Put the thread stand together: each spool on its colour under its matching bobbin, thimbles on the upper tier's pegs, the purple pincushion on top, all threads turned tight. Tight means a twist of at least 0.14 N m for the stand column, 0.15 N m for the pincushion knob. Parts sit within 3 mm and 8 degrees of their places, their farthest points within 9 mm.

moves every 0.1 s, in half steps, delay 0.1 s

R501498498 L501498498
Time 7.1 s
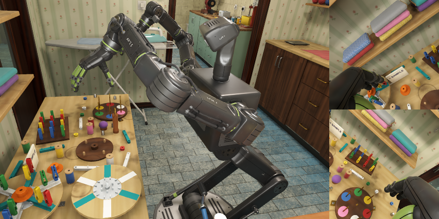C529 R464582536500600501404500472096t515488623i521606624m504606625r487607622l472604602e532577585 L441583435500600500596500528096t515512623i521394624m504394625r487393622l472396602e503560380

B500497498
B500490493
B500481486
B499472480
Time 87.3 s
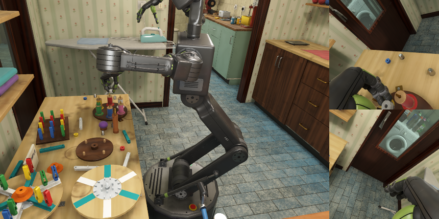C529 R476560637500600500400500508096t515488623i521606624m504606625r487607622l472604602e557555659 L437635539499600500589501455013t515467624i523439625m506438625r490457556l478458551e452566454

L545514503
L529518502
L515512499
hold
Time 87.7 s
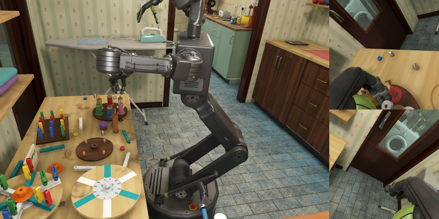C529 R476560637500600500400500508096t515488623i521606624m504606625r487607622l472604602e557555659 L444638540499600500589501455013t515467624i523439625m506438625r490457556l478458551e451569456

hold
hold
L503504497
L506510496
L506516496
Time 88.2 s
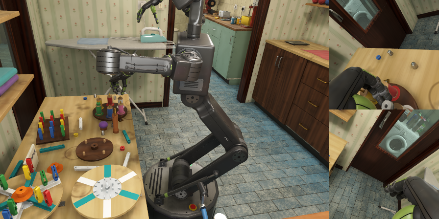C529 R476560637500600500400500508096t515488623i521606624m504606625r487607622l472604602e557555659 L445639540500600500589500455013t515467624i523439625m506438625r490457556l478458551e451569456

L503518497
L501518498
L501516498t501492498i500504499m500504498
L501510498t500497500i500501500m500501500
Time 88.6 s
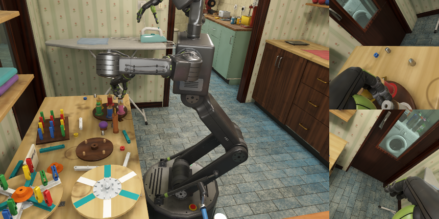C529 R476560637500600500400500508096t515488623i521606624m504606625r487607622l472604602e557555659 L445643539500600500589500455013t515467624i523439625m506438625r490457556l478458551e450573456

L501504498t500501500i500499500m500499500
Lt500503500i500497500m500497500
Lt500505500i500495500m500495500
Lt500509500i500491500m500492500r500502504l500501503
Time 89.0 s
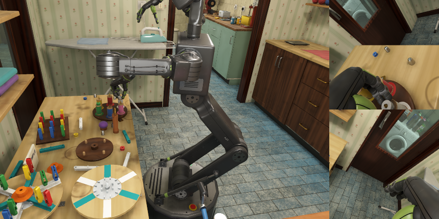C529 R476560637500600500400500508096t515488623i521606624m504606625r487607622l472604602e557555659 L445644539500600500589500455017t515469624i524437625m507436625r490457556l478458551e450573456

Lt500507500i500494500m500492500r500501503
Lt500504500m500496500r500502507l501502506
Lm499500500r500501504l500501503
L501496498m500502500r500500504
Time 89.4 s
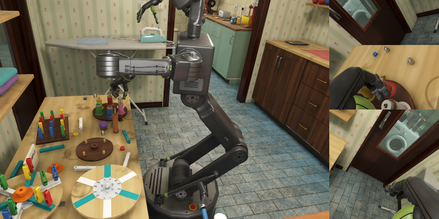C529 R476560637500600500400500508096t515488623i521606624m504606625r487607622l472604602e557555659 L445644539500600500589500455032t515476625i524430625m507428625r490459561l479460555e450573456

L498482499r500500502l500500502
L490466503r500500502e502470501
L466458513r500500502
L440460526r500500502l500500502
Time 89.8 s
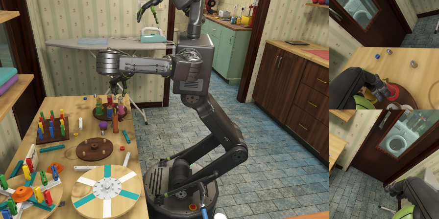C529 R476560637500600500400500508096t515488623i521606624m504606625r487607622l472604602e557555659 L443639540500600500589500455031t515476625i524430625m506430625r490459564l478461557e450570456

L420478536500498500500r500501501
L407498542500496500500r500501501l501500501e490504541
L405512543l501500501e489510549
L405516541501498503500e490518554
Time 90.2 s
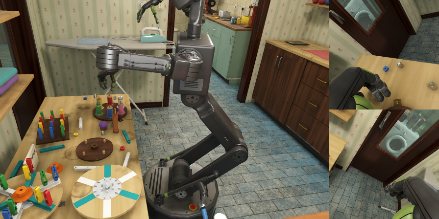C529 R476560637500600501400500508096t515488623i521606624m504606625r487607622l472604602e557555659 L422637550500600500590500456031t515476625i524430625m507430625r490460566l479461559e449568465

L405516541501496503500e491526556
L405516541e493530563
L405520541500496500500e497532569
L410528539500494500500e503534577
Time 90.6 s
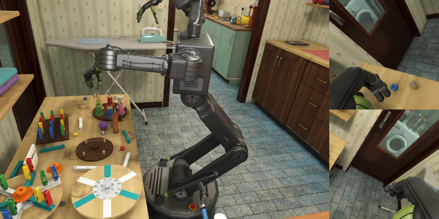C529 R476560637500600501400500508096t515488623i521606624m504606625r487607622l472604602e557554659 L400641559501600500591499459031t515476625i524430625m507430625r490460566l479461560e447574479

L427542532501496503500
L447552524501496503500
L470548513501496503500e509558541
L488540504e507554522
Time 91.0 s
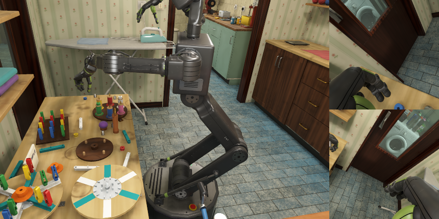C529 R476560637500600500400500508096t515488623i521606624m504606625r487607622l472604602e557555659 L388650565501600500592499461031t515476625i524430625m507430625r490460566l479461560e448582490

L496524499499498502500e508532507
Le505510504
hold
hold
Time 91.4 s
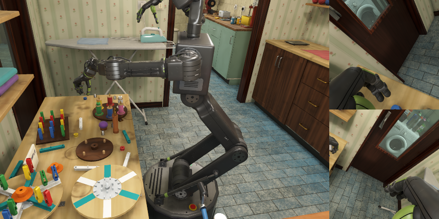C529 R476560637500600500400500508096t515488623i521606624m504606625r487607622l472604602e557554659 L387654565500600500593500462031t515476625i524430625m507430625r490460566l479461560e450589492

hold
hold
hold
L503498499
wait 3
L503514497
L501532496t500494500i500505500m500505500e507534505
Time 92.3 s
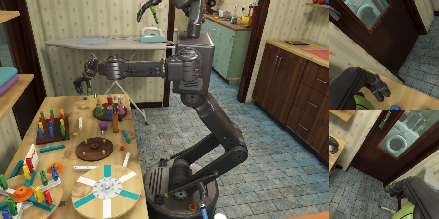C529 R476560637500600500400500508096t515488623i521606624m504606625r487607622l472604602e557555659 L387654565500600500593500462031t515476625i524430625m507430625r490460566l479461560e450589493

L501532496i500510500e509542503
L501524496t500494500i500506500m500505500
L501510498t500495500i500505500m500505500
L503504499t500499500i499500500m500501500e503510503
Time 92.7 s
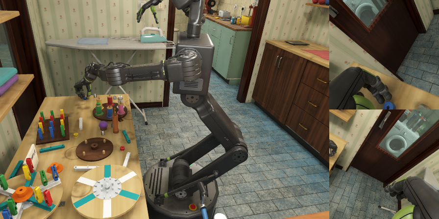C529 R476560637500600501400500508096t515488623i521606624m504606625r487607622l472604602e557554659 L387661565500600500593500462019t515470625i524438625m507435625r490460566l479461560e451596493

Lt500494498i500503499m500503499r500500499l500500499e504512499
Lt501490497i499505499m500504498r500500497l500500497
Lt501489497i500506499m499506498
Lt501494499i499504500m500504499r500500497
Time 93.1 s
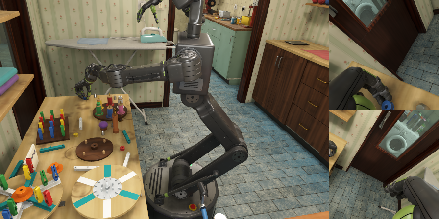C529 R476560637500600500400500508096t515488623i521606624m504606625r487607622l472604602e557554659 L387662565500600500593500462014t515467624i523440625m507437625r490460564l479461558e451597493

L501494498i500503499r500500497l501499498
L501482498m500503499l501499498
L503466497r500500497l501499498
L506444494t500493498i499503499r500500497l500500498
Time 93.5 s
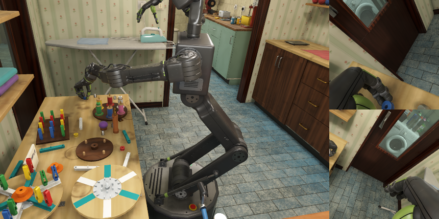C529 R476560637500600500400500508096t515488623i521606624m504606625r487607622l472604602e557555659 L387660565500600500593500462014t515468624i524440625m507438625r490460561l479460555e451597493

L510424491e488458475
L521418476t500492498i499504499m500504499r500499498l500500498e486452455
L534426463500496500500e489458441
L537446460500484500500
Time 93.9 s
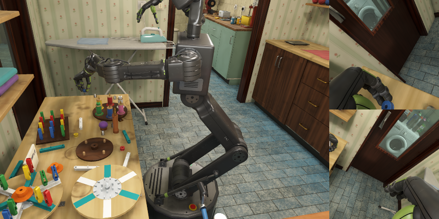C529 R476560637500600500400500508096t515488623i521606624m504606625r487607622l472604602e557555659 L390644562499600500593501463013t515467624i524440625m506438625r490459558l479460553e448587482

L538468458501470498500t501491498i499505499m500505498r499499498l500499499
L545478450501464498500t501490497
L555484439500464500500t501489497i499506498m500506498l500499499
L562486431500466500500t501491497r500499499
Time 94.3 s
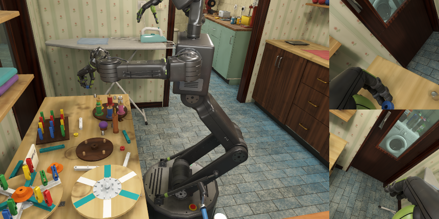C529 R476560637500600500400500508096t515488623i521606624m504606625r487607622l472604602e557555659 L400637552499600500599501484013t515467624i523440626m507438625r490458557l478459552e448584472

L568486426501464498500t501492498i499505498m499505498r500498499e504490451
L568488426499464497500t501493498i499504499m499504498e506486453
L568488426499464497500r500499500
L568488426498464499500t501491498
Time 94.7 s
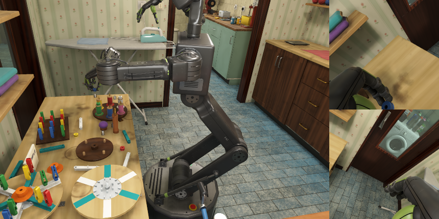C529 R476559637500600500400500508096t515488623i521606624m504606625r487607622l472604602e557555659 L412634538499600501600501507013t515468624i523441625m506439625r490457556l478458551e449582463

L566488428498464499500
L555492439499464497500e505494472
L545496450501466498500e503476491
L534500463498472499500t501493498e501466496
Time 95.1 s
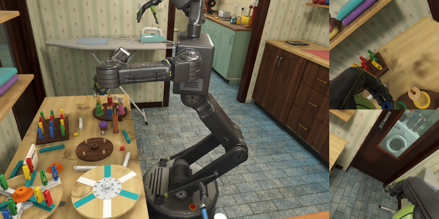C529 R476560637500600500400500508096t515488623i521606624m504606625r487607622l472604602e557555659 L426632523499600500594501534013t515468625i523441625m506438625r490457556l478458551e450581455

L527502471499478497500i500504499m500503499r500501501e501468498
L527510471t501495498i500503499m500502499l500500501e504474489
L528516468500496500500t501496499r500501502l501501502e507478481
L522522474r500501503e505480491
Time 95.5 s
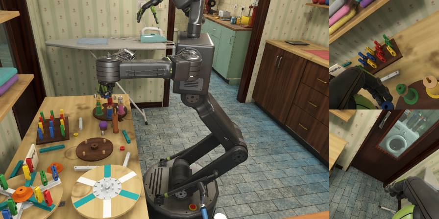C529 R476560637500600500400500508096t515488623i521606624m504606625r487607622l472604602e557555659 L433634515500600500588500548014t515468624i524441625m506438625r490458557l478458552e452573452

L512524485t501493498m500503499l501501502e502484501
L506516494t501491498i499504499r499500500l500500501e499492502
Lr500499498l500499499e499496502
Lm500504499
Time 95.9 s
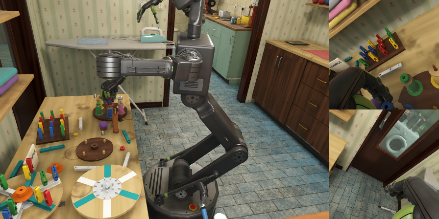C529 R476559637500600501400500508096t515488623i521606624m504606625r487607622l472604602e557555659 L436638513499600500587501549013t515468624i524441625m506438625r490459559l479460554e452571451

hold
L499498497t500494498m500503499
L499506497t500495499
L498514499i499503499r500500501l500501501
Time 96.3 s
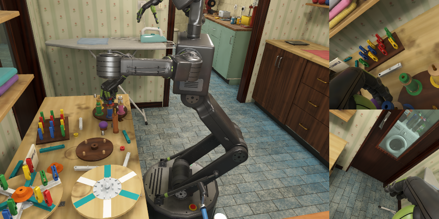C529 R476559637500600500400500508096t515488623i521606624m504606625r487607622l472604602e557555659 L436638513499600500587500549013t515468624i524441626m506438625r490458558l478459552e452572452

L498518499t500495499m500502499
L499518497r500501502
L501516498t501495499l501500501
L501514498t501496499i500502499
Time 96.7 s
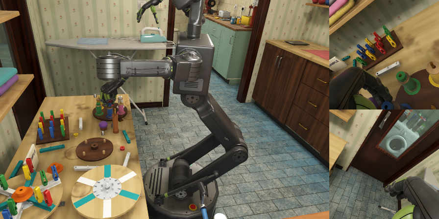C529 R476560637500600500400500508096t515488623i521606624m504606625r487607622l472604602e557555659 L435642513500600500587500549014t515468625i523441625m506438625r490458559l478459553e451574452

L503510499t500499500i500501500m500501500r500499500l501500500
L503504499t500501500i500499500m500499500r500499499l499500499
L501500498t500503500i500497500m500497500
L501500498t500505500i500495500m500494500
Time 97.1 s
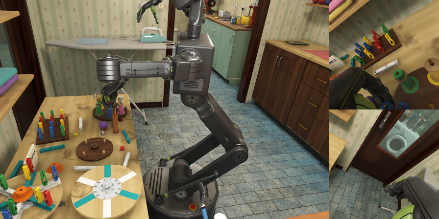C529 R476560637500600500400500508096t515488623i521606624m504606625r487607622l472604602e557555659 L435644513499600500587501549016t515469625i523440626m506438625r490458559l478459553e451575452

Lt500508500i500490500m500491500r500501503l500500502
Lt500506500i500492500m500495500r500502504
Lt500503500r500500504l502502503
Lr499500503l501502503
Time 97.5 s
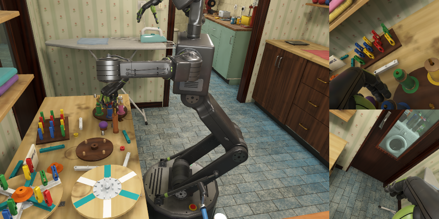C529 R476560637500600500400500508096t515488623i521606624m504606625r487607622l472604602e557555659 L435644513499600500587500549030t515476625i523431626m506430625r490459561l478459555e451575452

L501496498r500500502l501501504
L499484496r500500502
L499470491r500500502
L493466478500492500500r500501501l500500501
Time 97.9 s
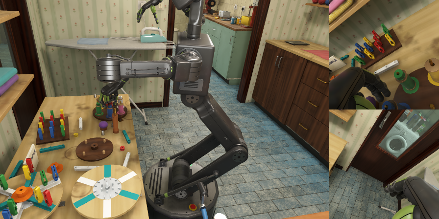C529 R476560637500600500400500508096t515488623i521606624m504606625r487607622l472604602e557555659 L435643513499600500587501549032t515477625i523430625m506430625r490459564l479461559e451575452

L485470463500484500500r500501501
L481482445500476500500e515486463
L478494429500468500500e519494458
L482502419500464500500e522500455
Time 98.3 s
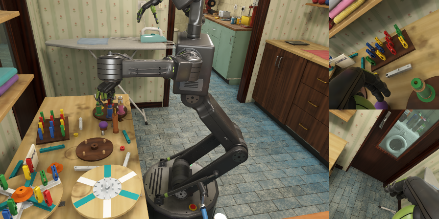C529 R476560637500600500400500508096t515488623i521606624m504606625r487607622l472604602e557555659 L432637505499600500581500558032t515477625i523430625m506430625r490460566l479461559e454571446

L490504418500464500500
L502502416500466500500
L514502416500466500500
L532502414500472500500
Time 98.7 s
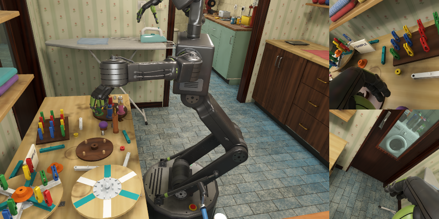C529 R476560637500600500400500508096t515488623i521606624m504606625r487607622l472604602e557555659 L430638487500600500563500578032t515477625i523430625m506430625r490460566l479461559e460572435

L547502413500478500500e553498434
Re505496498 L561502417498480499500
L568502426500484500500
L573504430500486500500
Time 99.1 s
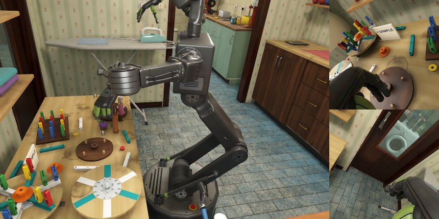C529 R476560637500600500400500508096t515488623i521606624m504606625r487607622l472604602e558554659 L442639467500600500546500589032t515477625i523430625m506430625r490460566l479461559e475574417

L572502432498484499500
L568516439499480497500
L558532450500476500500
L534550469500474500500e516514491
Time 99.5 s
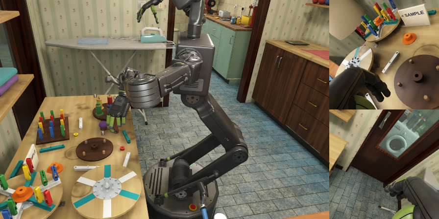C529 R477559637500600500400500508096t515488623i521606624m504606625r487607622l472604602e558554659 L456640454500600500535500594032t515477625i523430625m506430625r490460566l479461559e487576408

L513562488501474498500
L501552498499478497500
L500536500498484499500
L500518500500492500500
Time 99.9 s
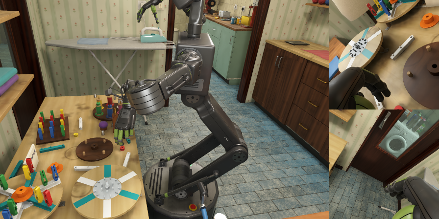C529 R477559637500600501400500508096t515488623i521606624m504606625r487607622l472604602e558554659 L461652450500600500517500599032t515477625i523430625m506430625r490460566l479461559e487580408

hold
hold
hold
hold
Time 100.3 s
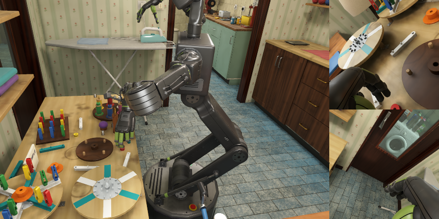C529 R477559637500600501400500508096t515488623i521606624m504606625r487607622l472604602e558554659 L461655450500600500513500599032t515477625i523430625m506430625r490460566l479461559e486581409

hold
L497498501
L497500501
L498500499
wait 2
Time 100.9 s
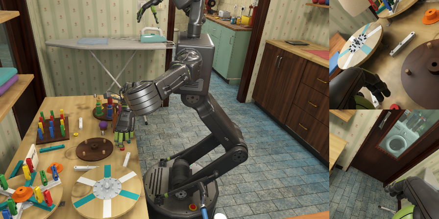C529 R476559637500600501400500508096t515488623i521606624m504606625r487607622l472604602e558554659 L460655450500600500513500599032t515477625i523430625m506430625r490460566l479461559e486581409

L499516497
L499532497t500493500i500505500m500505500
L500532500
L500524500t500493500i500505500m500505500
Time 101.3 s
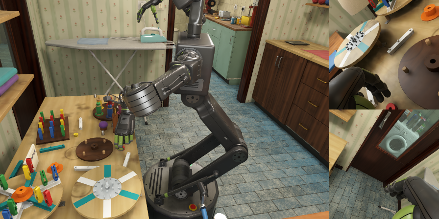C529 R476559637500600501400500508096t515488623i521606624m504606625r487607622l472604602e558554659 L460660450500600500513500599024t515472625i523433626m506434625r490460566l479461559e485584410

L500514500t500494500i500505500m500505500
Li500505500m500505500
Lt501495498i500502499m500502499
Lt501491497i500503499m500503498r500500498l500499498
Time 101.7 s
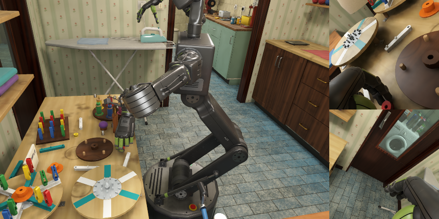C529 R477559637500600501400500508096t515488623i521606624m504606625r487607622l472604602e558554659 L460661450500600500513500599015t515468625i523439625m506438626r490460566l479461559e484584410

Lt501489497i500503499m500504498r500500497l501500497
Lt500490497i499504499m500505498l501499497
L501498498m500506498r500500497l501499497
L501484498t500490497i499505499m500507498r500500497
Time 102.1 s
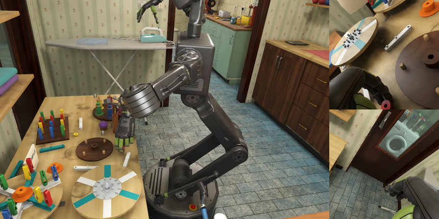C529 R476559637500600501400500508096t515488623i521606624m504606625r487607622l472604602e558554659 L460661450500600500513500599013t515466624i523439625m506437625r490460563l479460557e484584410

L500464500t500492498i500504499m500506498l500500498
L498442499t500494498i500503499m500505498r500500497l500500498e512476491
L499422497l500500498e517468489
L501406498t500492498r500499497l500499498e519466488
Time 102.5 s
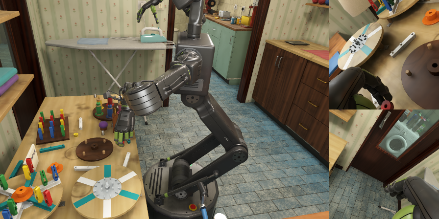C529 R476559637500600501400500508096t515488623i521606624m504606625r487607622l472604602e558554659 L460652450500600500513500599013t515467624i524439625m507437625r490460560l479460554e486581409

L500400500t500491497l500499498e518462491
L499404504t500490497i499503499m499506498e510448497
L497408509t500489497i499504499r499499499e499432508
L491420526498504499500l500499499e481428519
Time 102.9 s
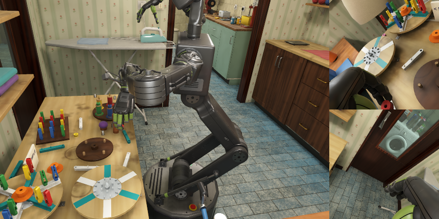C529 R476560637500600501400500508096t515488623i521606624m504606625r487607622l472604602e557555659 L460631451500600501514500599013t515466624i523439625m506437625r490459557l478459552e490572407

L484438545500510500500r500499499e462434536
L479462554500520500500r500499499e460440543
L478482556500530500500e463442546
L477498566500536500500e456450554
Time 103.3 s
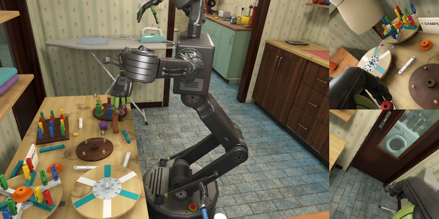C529 R476560637500600501400500508096t515488623i521606624m504606625r487607622l472604602e557555659 L456619462500600500528500596013t515466624i523439625m506437625r490458556l478458551e481554416

L475506578500538500500
L470512585500536500500
L469512589500536500500
L469512589502536501500
